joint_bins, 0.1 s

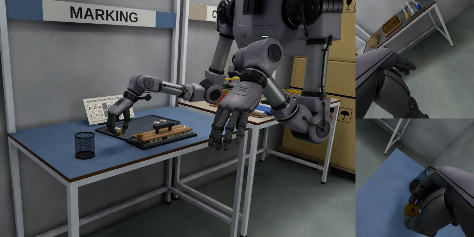R joints 0 12 103 20 -67 -13, 482 -306 90, 0 -1 -100, 97 26 0, 22, tips 15 29 124, 22 67 125, 5 64 125, -11 40 59, -27 38 53. L joints -4 7 139 -9 -101 23, 380 330 260, 1 0 -100, -91 -42 -1, 96, tips 15 12 123, 26 -105 124, 5 -106 125, -16 -106 122, -40 -102 103. Torso joints 509. Base. Camera 812 952 501, -41 -87 -26, -91 41 5

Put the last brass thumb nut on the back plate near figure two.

128 129 131 129 125 130 17 128 129 127 128 127 128 128 128 128 128 129 127 128 128 128 128 128 128 128 128 128 255 128 128 128 128 128 128 128 128 128 128 128 128 128 128 128 128 128 128 128
